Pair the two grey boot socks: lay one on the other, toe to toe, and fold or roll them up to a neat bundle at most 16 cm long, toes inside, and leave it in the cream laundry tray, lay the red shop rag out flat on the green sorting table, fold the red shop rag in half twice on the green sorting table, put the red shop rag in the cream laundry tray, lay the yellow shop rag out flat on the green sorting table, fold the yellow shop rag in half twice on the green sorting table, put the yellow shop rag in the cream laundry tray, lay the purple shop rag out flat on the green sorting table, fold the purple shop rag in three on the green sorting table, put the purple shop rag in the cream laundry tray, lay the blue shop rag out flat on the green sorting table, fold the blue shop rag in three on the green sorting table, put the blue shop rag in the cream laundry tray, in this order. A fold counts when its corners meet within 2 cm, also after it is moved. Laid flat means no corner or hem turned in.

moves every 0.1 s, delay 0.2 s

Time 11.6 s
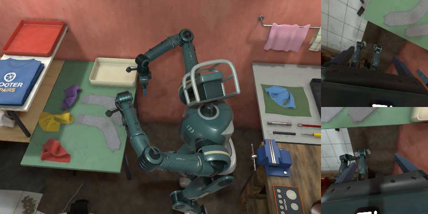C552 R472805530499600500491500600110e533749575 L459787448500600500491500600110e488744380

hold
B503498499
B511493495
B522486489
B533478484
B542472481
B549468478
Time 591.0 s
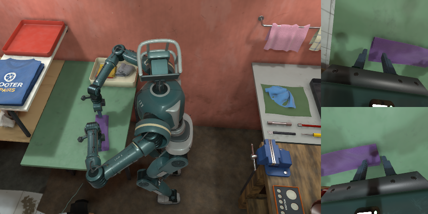C552 R398857519501600494489506599042e433785586 L407856458499600506488494599041e425791382

R500513499 L500513501
R500509500500500500497 L500509500
R500505500 L500505500
R500503499499500500496 L500503501500500500494
R500503498 L499503502
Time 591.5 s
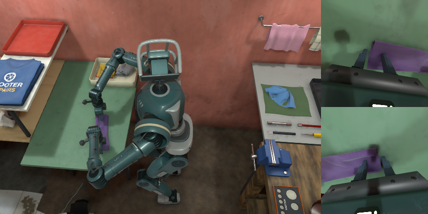C552 R398865518501600494489506599040e432790584 L407864458499600506488494599041e426796383

R500503498499500500494 L499503503501500500494
R500503497 L499503504
R500503497499500500495 L500503503501500500494
R501503496 L499503504
R501503497499500499494 L499503503501500500494
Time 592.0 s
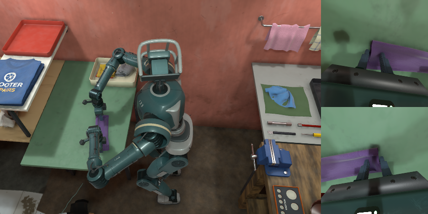C552 R398865517500600493488507599027e432790584 L407864459499600507488493599026e425796383

R501503496498500499500 L499503503502500500500
R501503498498500499494 L500503502502500500495
R501503497498500500500 L500503503502500500500
R500503498498500499495 L500503503502500500495
R501503497497500499500 L500503504504500500500
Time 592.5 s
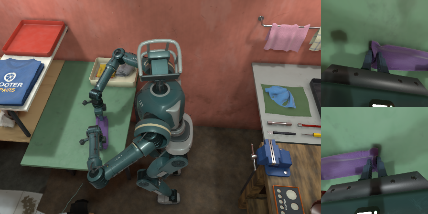C552 R398865515501599490488510599015e432791584 L407864461498599510489490599015e425797383

R501503498496500499496 L500503503504500500497
R501503497495500499500 L500503503505500500500
R501503498495500499495 L500503502505500500500
R501504497496500499495 L500503502
L500504502502500500495
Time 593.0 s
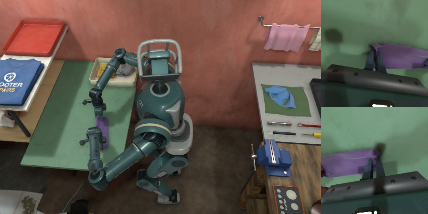C552 R399864514501599483489517598006e434792586 L406864462497599517489483598006e427798382

hold
hold
hold
R501498499498499500500 L500498502502499500500
R501492499497499499500 L500493502503499500500
R501487499497499499500 L500487501503499500500
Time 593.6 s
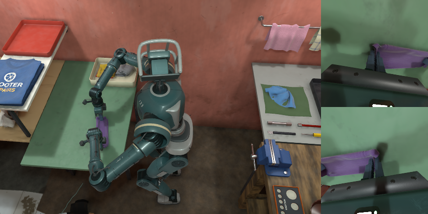C552 R399864514502598481489520597006e434792587 L406864463497598520489480597003e428798380

R500482499497499500500e502489505 L500482500503500500500
R500479499498501500500 L499479500502502500500
R501478499499504500490 L497477500501504500500
R502476498500506500500 L495475499500505500500e497485500
R502473498500506500500 L494473498500506500500
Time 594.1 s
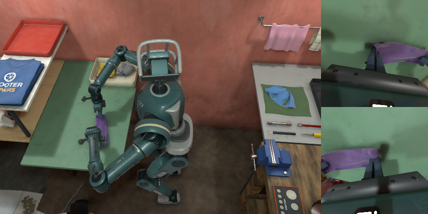C552 R399856513502597476489524596004e436789589 L406856463497597524489476596003e429795378

R502470498500506500500 L492470497500506500500
R502467497500506500500 L490468497500506500500
R502465497501506499500 L489465496500506499500
R502466497501506499500 L489465496500506499500
R502479498 L493477498
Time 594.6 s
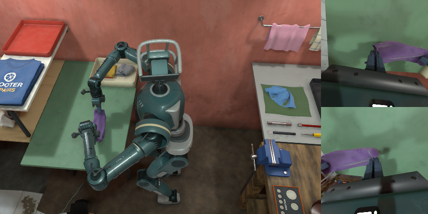C552 R400840512499597475500525597004e436782591 L402840462500597524500476597003e428788377

R501493499
hold
hold
hold
hold
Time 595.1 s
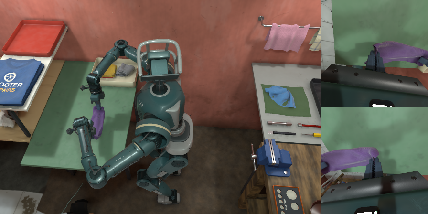C552 R401832511499597476504524597004e436778590 L400832461501597524503476597003e427784378

R498499493500507500500 L486499494500507500500
R496498485500514501500e493493491 L473498487500514500500
R495498481500517501500 L467498485500517500500e496497505
R495498480500517500500 L468498486500517500500
R495498480499517500500 L469498487500517501500
R495499480500517500500 L469500488500517501500
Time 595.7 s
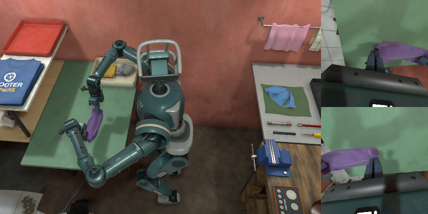C552 R399832505494597477522524595004e433776587 L389831456506597524522476595003e426784379

R495499479500516500500 L470500489500516500500
R495500478500516501500 L471499491500516500500
R494500477500517501500 L471500492500517501500
R494500476500517500500 L471500492500517501500
R494500475500517500500 L472500492500517500500
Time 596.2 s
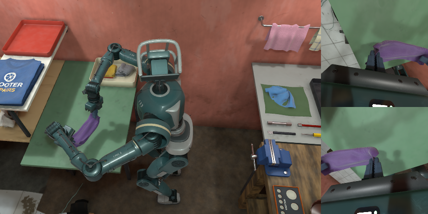C552 R397831494487597479549524584004e427774577 L373831450513597521549475584003e421784386

R495500477499515500500 L474500493500516500500
R497500485499510500500 L484500496500510501500
hold
hold
hold
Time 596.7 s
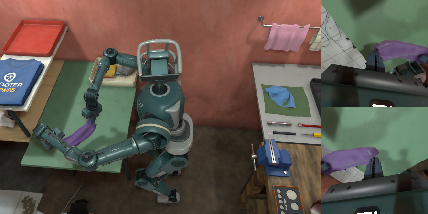C552 R394831483483597482568524569003e422773565 L361831447517597518568476569003e416783398

hold
hold
B500499495
B500498486
B500497476
B500495466
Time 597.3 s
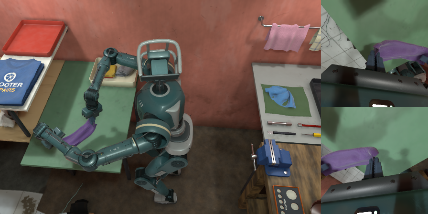C552 R394831484483597482569525569003e423774565 L360831448517597518568476569003e415783398

B499494457
B499493449
B499492441
B499490434
B499489429
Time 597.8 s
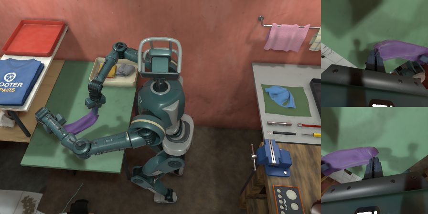C552 R396831504480597485578525558003e435774578 L358831473519597515578476558003e405783413

B499489424
R500500500501500500500 B499489421
B498489419
B498488418
B499488418
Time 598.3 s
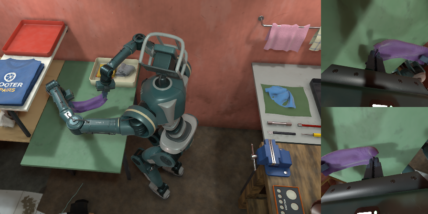C552 R408831538477597492591524534003e464773598 L362831519523597509591476534003e392783448

B499489420
B499489423
B499490427
B499490431
B499491438
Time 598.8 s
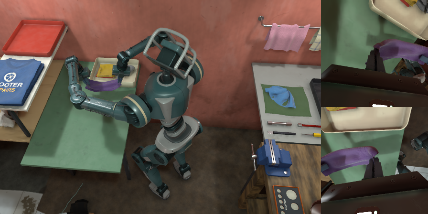C552 R430831570476597499597524506003e502773611 L380831565524597502597476506003e388783488

B499492446
B499494454
B499495462
B500496471
B500497481
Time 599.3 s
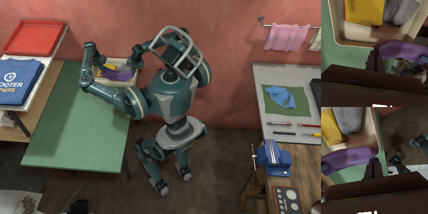C552 R450831588476597504596524486003e531773613 L401831593524597497596476486003e393783518

B500499492
hold
hold
hold
hold
